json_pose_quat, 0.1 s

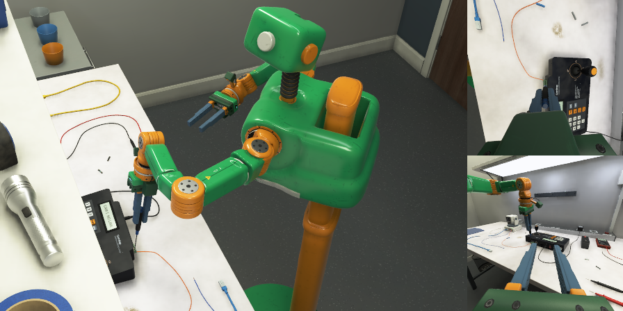R 316 -40 187, 32 94 -10, 94 -33 -9, 35. L 329 304 134, 7 24 -97, 67 70 23, 12. Camera -226 1249 1353, 23 -70 -68, -94 -35 4
{"right": {"position": [0.316, -0.040, 0.187], "rotation": [0.414, -0.622, -0.403, -0.528], "gripper": 0.035}, "left": {"position": [0.329, 0.304, 0.134], "rotation": [0.012, -0.364, -0.923, -0.127], "gripper": 0.012}}

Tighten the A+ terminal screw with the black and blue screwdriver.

{"left": {"position": [0.328, 0.301, 0.132], "rotation": [-0.017, -0.144, -0.982, -0.122], "gripper": 0.000}}
